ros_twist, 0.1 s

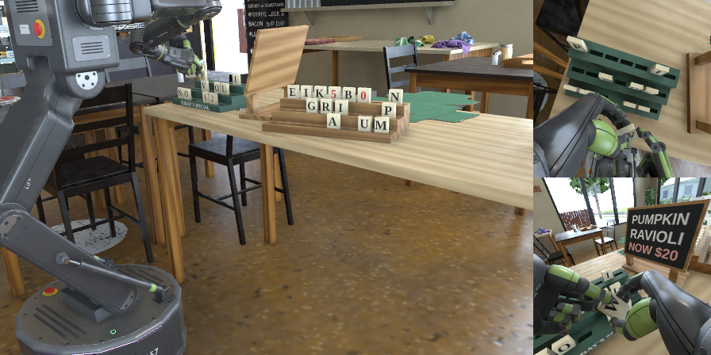R 502 35 925, 64 32 -70, 53 -84 10, 32, tips 16 22 124, 24 69 125, 7 69 126, -10 43 56, -22 42 51. L 526 56 942, -37 -67 -64, -64 -32 70, 7, tips 15 -34 124, 23 -57 125, 7 -56 125, -10 -40 60, -21 -40 54. Base. Camera -724 -1369 1127, 72 62 -32, 64 -76 -4

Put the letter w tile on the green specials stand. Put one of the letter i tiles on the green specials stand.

right_twist: {linear: {x: 0.000, y: 0.000, z: 0.000}, angular: {x: 0.00, y: 0.00, z: 0.00}}
right_gripper: {position: 0.035}
right_thumb: {thumb_x: 0.001, thumb_y: -0.023, thumb_z: 0.000}
right_index: {index_x: 0.000, index_y: 0.023, index_z: 0.001}
right_middle: {middle_x: 0.002, middle_y: 0.023, middle_z: 0.002}
right_ring: {ring_x: 0.000, ring_y: 0.000, ring_z: 0.000}
right_little: {little_x: 0.000, little_y: 0.000, little_z: 0.000}
left_twist: {linear: {x: 0.000, y: 0.000, z: 0.000}, angular: {x: 0.00, y: 0.00, z: 0.00}}
left_gripper: {position: 0.000}
left_thumb: {thumb_x: -0.008, thumb_y: 0.011, thumb_z: 0.007}
left_index: {index_x: 0.000, index_y: 0.000, index_z: 0.000}
left_middle: {middle_x: 0.000, middle_y: 0.000, middle_z: 0.000}
left_ring: {ring_x: 0.001, ring_y: -0.002, ring_z: -0.015}
left_little: {little_x: -0.001, little_y: -0.002, little_z: -0.009}
cmd_vel: {linear: {x: 0.000, y: 0.000}, angular: {z: 0.00}}
